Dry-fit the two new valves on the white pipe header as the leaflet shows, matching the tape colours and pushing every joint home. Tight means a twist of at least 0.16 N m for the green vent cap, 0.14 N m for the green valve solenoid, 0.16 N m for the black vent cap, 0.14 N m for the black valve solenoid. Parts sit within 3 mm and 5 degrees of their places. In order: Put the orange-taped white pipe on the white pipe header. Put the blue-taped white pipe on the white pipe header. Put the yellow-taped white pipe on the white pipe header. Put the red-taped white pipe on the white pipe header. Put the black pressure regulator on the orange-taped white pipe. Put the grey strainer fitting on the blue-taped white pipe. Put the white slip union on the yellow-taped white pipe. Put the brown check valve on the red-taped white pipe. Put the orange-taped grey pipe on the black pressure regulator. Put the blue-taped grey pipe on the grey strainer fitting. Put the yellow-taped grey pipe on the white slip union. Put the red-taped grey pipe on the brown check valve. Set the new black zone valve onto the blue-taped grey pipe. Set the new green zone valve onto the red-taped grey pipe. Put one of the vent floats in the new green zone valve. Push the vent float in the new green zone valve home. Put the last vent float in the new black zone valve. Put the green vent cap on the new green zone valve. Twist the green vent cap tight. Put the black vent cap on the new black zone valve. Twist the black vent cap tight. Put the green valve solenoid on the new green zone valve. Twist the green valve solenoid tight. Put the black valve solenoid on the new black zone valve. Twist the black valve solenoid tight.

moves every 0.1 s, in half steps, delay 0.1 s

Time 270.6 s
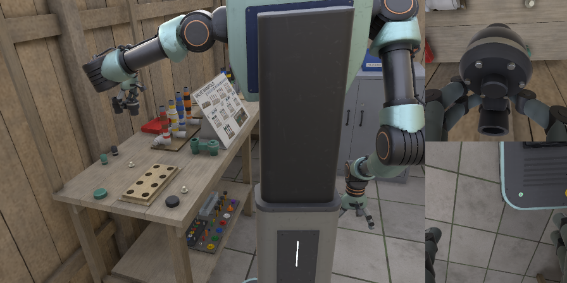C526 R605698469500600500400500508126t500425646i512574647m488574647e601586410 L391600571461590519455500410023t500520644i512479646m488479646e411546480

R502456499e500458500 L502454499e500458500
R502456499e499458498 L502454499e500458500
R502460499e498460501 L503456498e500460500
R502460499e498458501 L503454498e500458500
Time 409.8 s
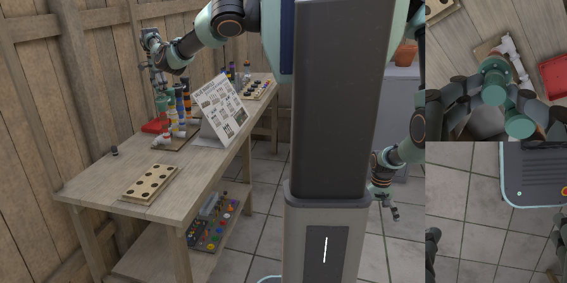C526 R626692469500600500401500510126t500425646i512574647m488574647e620579411 L426595593501600500433500574024t500521645i512477646m488481646e456548521

L502496493500384500500
L504494495500382500500i500501500
L505496496498382501500
L505496496498380501500m500499500
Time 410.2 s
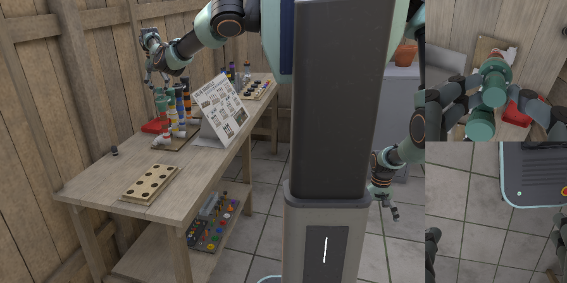C526 R626692469500600500401500510126t500425646i512574647m488574647e620579411 L426594592500600501400500503027t500522645i512476646m488480646e455549519

L505496496500382500500
L502496496501382502500t500501500
L502496496501382502500m500499500
L505496496500382500500t500501500m500499500
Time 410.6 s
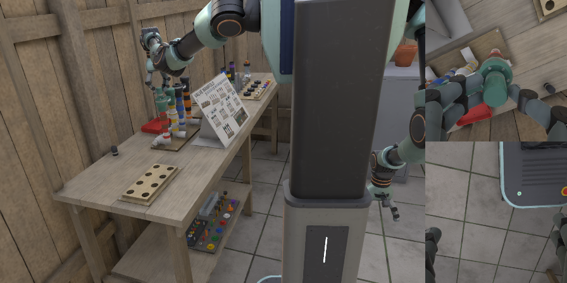C526 R626692469500600500401500510126t500425646i512574647m488574647e620579411 L426594592499600500433499426027t500522645i512477646m488479646e456549519

L505496496500382500500t500502500i500499500m500498500
L504498499500382500500
L504498499500382500500
L503496498500382500500t500501501m500499501
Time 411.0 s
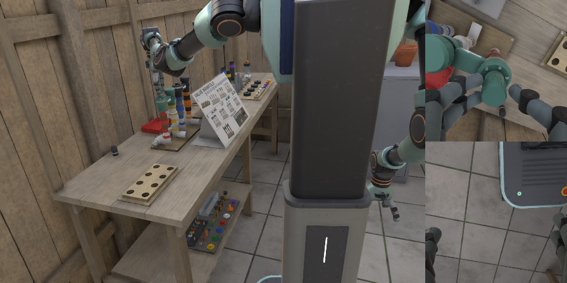C526 R626692469500600500401500510126t500425646i512574647m488574647e620579411 L426594592500600499513499401030t500524645i512476646m488477646e456549520

L503496498501382502500
L503496498501380502500
L503498498500380500500
L503498500500380500500
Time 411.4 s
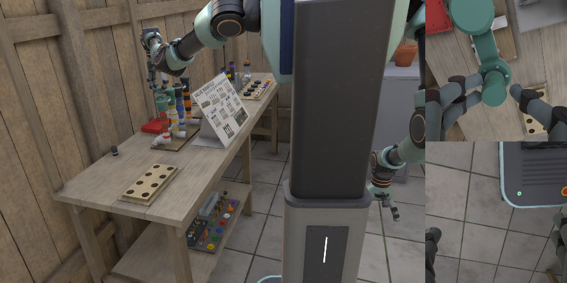C526 R626692469500600500401500510126t500425646i512574647m488574647e620579411 L427594592500600499584500445032t500525646i512476646m488476647e456549520

L503498500500380500500
L502496499500382500500
L502496499501380502500
L502496499501382502500
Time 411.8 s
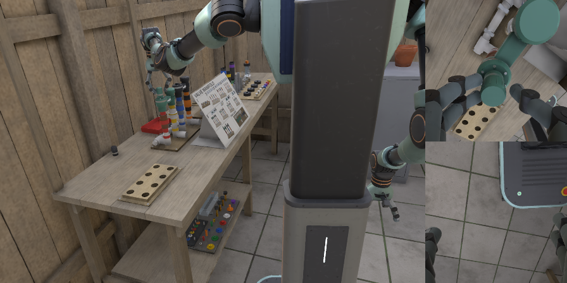C526 R626692469500600500401500510126t500425646i512574647m488574647e620579411 L427594593501600499596499528032t500525646i512476646m488476647e456549520

L502498499500380500500
L499496498500382500500
L499496498500382500500
L499496498500388500500
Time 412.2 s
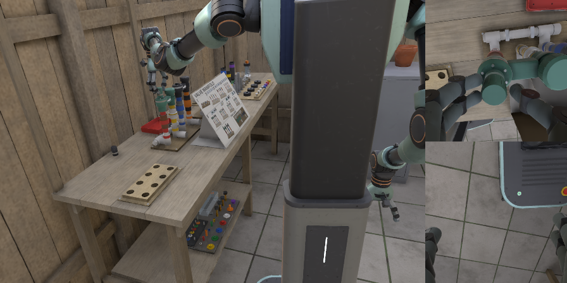C526 R626692469500600500401500510126t500425646i512574647m488574647e620579411 L427594593501600500542500591032t500525646i512476646m488476647e456549520

L502498499500426500500
hold
hold
L502496496500500500500
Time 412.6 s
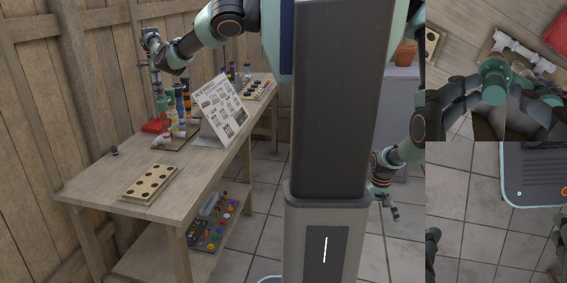C526 R626692469500600500401500510126t500425646i512574647m488574647e620579411 L426594593501600500489500599032t500525646i512476646m488476647e456548520

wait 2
L502498499501502502500t500495500i500504500m500505500
L503498500501504502500t500494500i500505500
L503496500500506500500m500506500
L503496500500512500500t500494500i500505500m500506500
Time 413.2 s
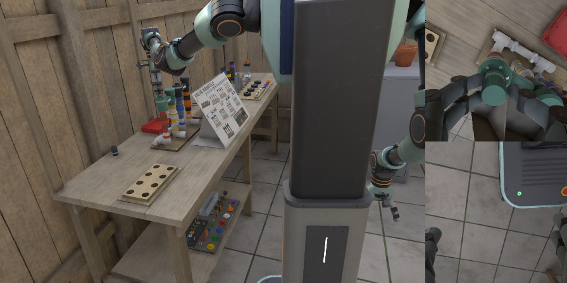C526 R626692469500600500401500510126t500425646i512574647m488574647e620579411 L426594593500600500491500600024t500520646i512479647m488480647e456549520

L503498500500530500500t500494500i500499500m500506500
L504498499500552500500t500493497i500506498m500506498
L505500496500580500500t500480490i500517493m500516493
L505502496500604500500t500475486i500523491m500521490
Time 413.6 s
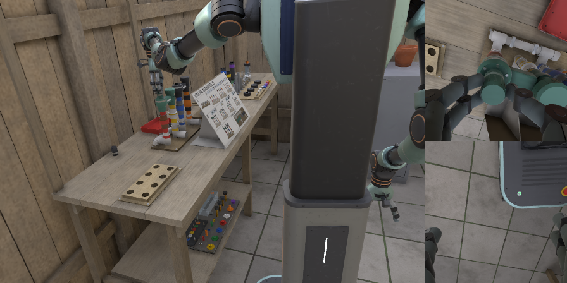C526 R626692469500600500401500510126t500425646i512574647m488574647e620579411 L427594593500600500519500598020t500518646i512479647m488482647e457548521

L505504496500616500500i500521492m500520491
L506504495500616500500t500476488i500522492m500520492
L506504495502616499500t500473485i500524490m500523490
L505504496502618499500t500470483i500527489m500525488
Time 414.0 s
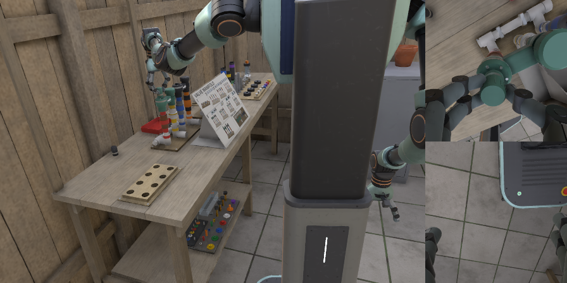C526 R626692469500600500401500510126t500425646i512574647m488574647e620579411 L427595593500600500585500553018t500516645i512480646m488483646e457549521

L504504495500620500500t500468481i500529488m500528487
L504504495500618500500i500529487
L504502495499618498500
L502502496499618498500
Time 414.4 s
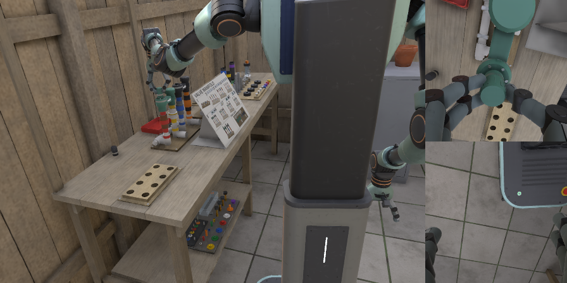C526 R626692469500600500401500510126t500425646i512574647m488574647e620579411 L427595592499600500595500470017t500516644i512481646m488483646e456550519

L501504494499618498500
L501504494500620500500
L501504494500620500500
L500504497499620498500
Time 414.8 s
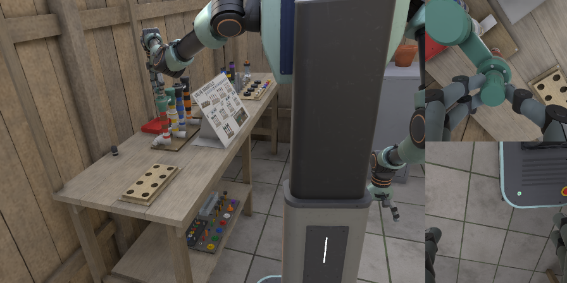C526 R626692469500600500401500510126t500425646i512574647m488574647e620579411 L427595592499600500540501409017t500516644i512481646m488483646e455550519

L500504497497620500500
L500504497497618500500
L500504497499616498500
L499504498499620498500
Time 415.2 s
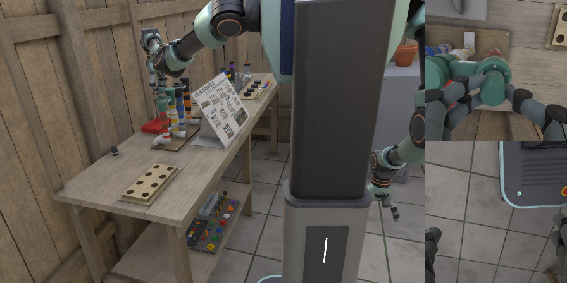C526 R626692469500600500401500510126t500425646i512574647m488574647e620579411 L426595592499600500457500410017t500516644i512481646m488483646e455550519

L499504498500618500500
L502504499498618501500
L502504499498618501500
L502504499498618501500
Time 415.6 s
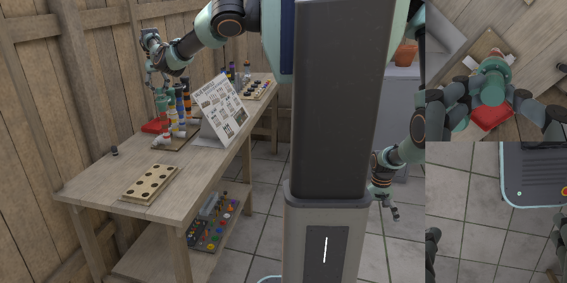C526 R626692469500600500401500510126t500425646i512574647m488574647e620579411 L426595593500600501403500474017t500516644i512481646m488483646e455549519

L502504499500618500500
L502504499500618500500
L502504499498620501500
L502502499498612501500
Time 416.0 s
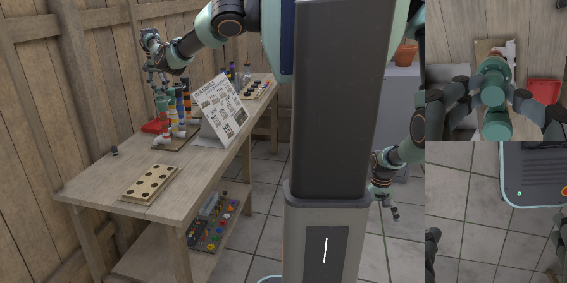C526 R626692469500600500401500510126t500425646i512574647m488574647e620579411 L426595593500600501416500555017t500516644i512481646m488483646e456549520

L503502498500572500500
L500502497500526500500
hold
hold
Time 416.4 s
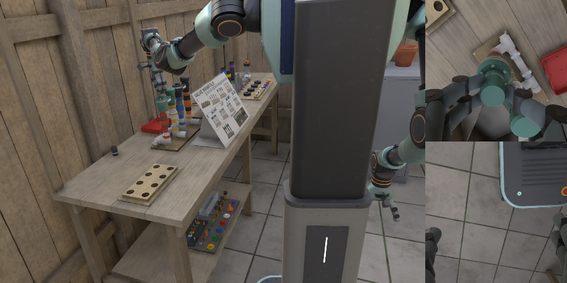C526 R626692469500600500401500510126t500425646i512574647m488574647e620579411 L426595593501600500448500585017t500516644i512481646m488483646e456548521

Lt500475487i500522491m500521491
L502500496t500491497i500508498m500508498
L502498496t500501500i500499500m500499500
L500498497500494500500t500502500i500498500m500498500
L499498496500474500500t500502500i500497500m500497500
L501496494501450502500t500503500i500496500m500496500
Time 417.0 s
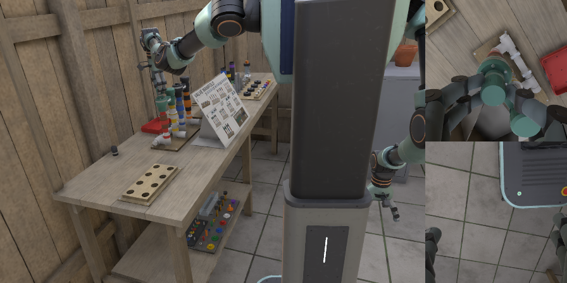C526 R626692469500600500401500510126t500425646i512574647m488574647e620579411 L426595593501600500446500584021t500519645i512479646m488482647e457548521

L500496493501418502500
L500496493500396500500i500499500
L501496494500386500500t500503500i500501500m500498500
L504496495500382500500i500501500
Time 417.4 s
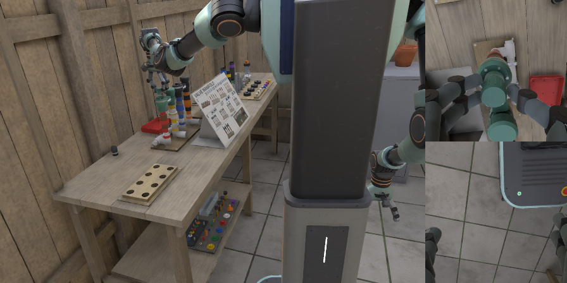C526 R626692469500600500401500510126t500425646i512574647m488574647e620579411 L426595593500600501411500545028t500521645i512476646m488478647e456549520

L504496495500378500500t500503500
L504496495500378500500m500499500
L505494496500380500500
L505496496500380500500
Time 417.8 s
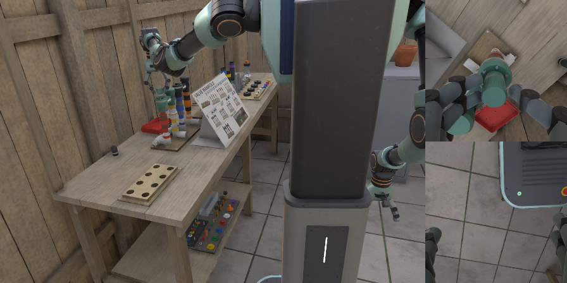C526 R626692469500600500401500510126t500425646i512574647m488574647e620579411 L426595592500600500408500461031t500524645i512477646m488477647e456549519

L503496498500384500500
L503498498500380500500
L503496498500380500500
L505496496500380500500
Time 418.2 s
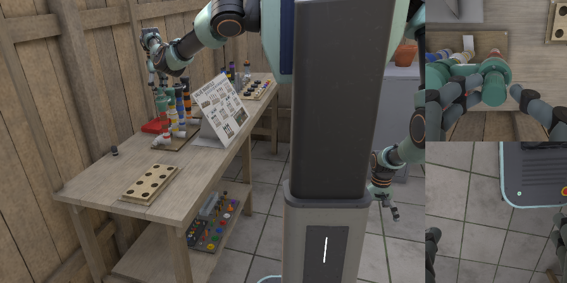C526 R626692469500600500401500510126t500425646i512574647m488574647e620579411 L426594592500600500469500405031t500525645i512477646m488476647e456549519

L505496496501382502500
L503498498501380502500
L504498499500380500500
L504498499500384500500
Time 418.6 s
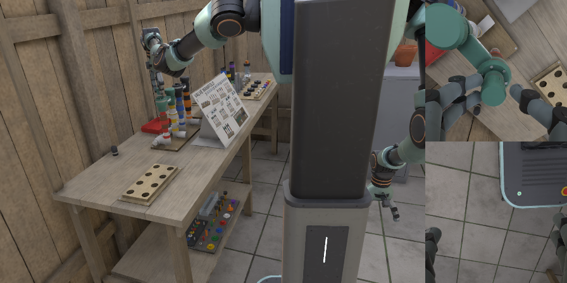C526 R626692469500600500401500510126t500425646i512574647m488574647e620579411 L427594592500600500554500416031t500525645i512477646m488476647e456549519

L503496500500382500500
L503496500500380500500
L502496499500380500500
L502498499500380500500
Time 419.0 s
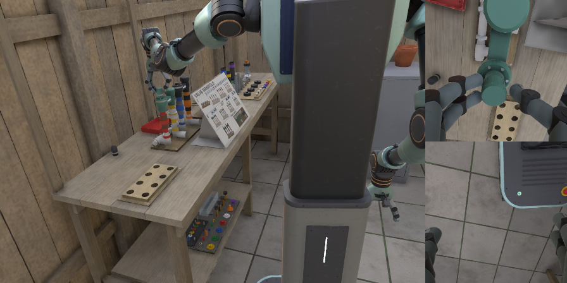C526 R626692469500600500401500510126t500425646i512574647m488574647e620579411 L427594593500600499599500485031t500525645i512477646m488476647e456549520

L502498499501382502500
L502498499501382502500
L499496498500380500500
L499496498500382500500
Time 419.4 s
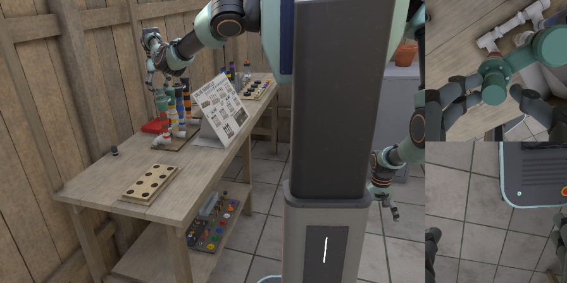C526 R626692469500600500401500510126t500425646i512574647m488574647e620579411 L427595593500600500575500566031t500525645i512477646m488476647e456549520

L502496499500378500500
L502498499500390500500
L500498497500428500500
L500496497500474500500
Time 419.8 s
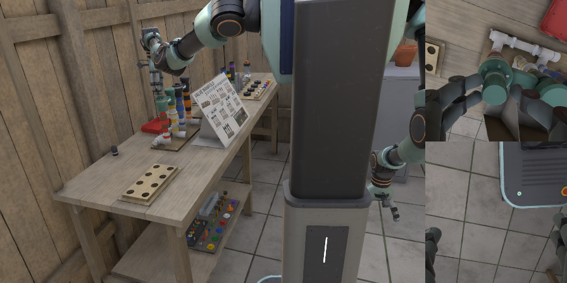C526 R626692469500600500401500510126t500425646i512574647m488574647e620579411 L427594593501600500500500600031t500525645i512477646m488476647e456549520

hold
hold
L503498498500502500500t500496500i500503500m500504500
L503498500500504500500i500504500m500505500
